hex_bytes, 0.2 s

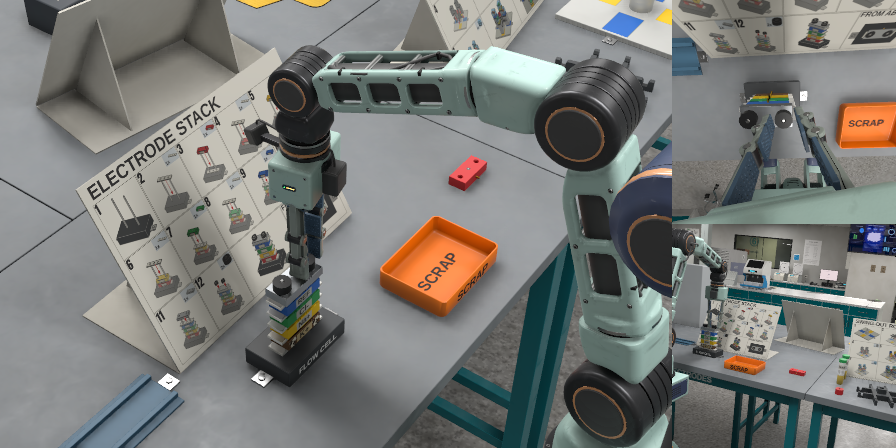R -32 1017 1078, 0 100 0, 39 0 92, 34. Base. Camera 1182, 1 67 75, 100 -1 0

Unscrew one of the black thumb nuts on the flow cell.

800800800800800D53C03800800800
